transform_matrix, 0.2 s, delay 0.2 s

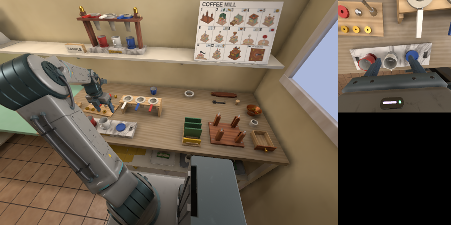R 374 -417 1004, 0 -6 -100, -100 0 0, 76. Base. Head -83 46. Camera -67 70 1533, 8 -69 -72, -99 -12 0
matrix: -0.003 -1.000 0.001 0.374 -0.998 0.003 -0.059 -0.417 0.059 -0.001 -0.998 1.004; gripper: 0.076
base: 0.000 0.000 0.000
head: -1.449 0.800

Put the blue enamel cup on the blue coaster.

matrix: -0.016 -1.000 -0.014 0.322 -0.979 0.019 -0.201 -0.502 0.202 0.010 -0.979 1.010
head: -1.448 0.800
